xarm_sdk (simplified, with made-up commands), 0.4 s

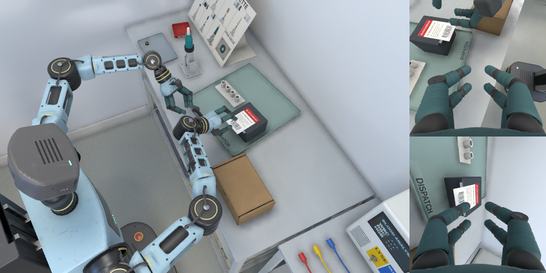R 647 92 156, 86 2 -50, 50 1 86, 24, tips 19 -20 131, 19 20 131, -19 20 131, -19 -21 131. L 543 241 141, 17 -65 -74, -97 -23 -3, 22, tips 19 19 131, 19 -19 131, -19 -19 131, -19 19 131. Base. Camera 191 -422 1174, 29 43 -86, 83 -56 0
right.set_servo_cartesian([647.0, 92.3, 155.5, 120.2, -0.3, 91.2])
right.set_gripper_position(181)
right.move_thumb(18.6, -20.2, 130.8)
right.move_index(18.6, 19.8, 131.0)
right.move_middle(-18.6, 20.5, 131.1)
right.move_ring(-18.6, -20.6, 131.0)
left.set_servo_cartesian([543.4, 241.4, 141.5, -178.0, -42.5, -78.0])
left.set_gripper_position(169)
left.move_thumb(18.7, 19.4, 131.3)
left.move_index(18.6, -19.0, 131.2)
left.move_middle(-18.6, -19.1, 130.9)
left.move_ring(-18.6, 19.4, 131.0)
base.move(0.0, 0.0, 0.0)

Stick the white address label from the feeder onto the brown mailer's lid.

right.set_servo_cartesian([647.3, 92.2, 132.3, 120.3, -0.2, 91.2])
right.move_index(18.6, 19.6, 131.0)
right.move_middle(-18.6, 20.6, 131.1)
right.move_ring(-18.6, -21.1, 131.0)
left.set_servo_cartesian([543.5, 241.8, 141.3, -178.0, -42.5, -78.0])
left.set_gripper_position(168)
left.move_thumb(18.7, 19.6, 130.8)
left.move_index(18.6, -18.9, 131.2)
left.move_middle(-18.6, -18.7, 131.0)
left.move_ring(-18.6, 19.8, 131.1)
base.move(0.1, 0.1, 0.0)
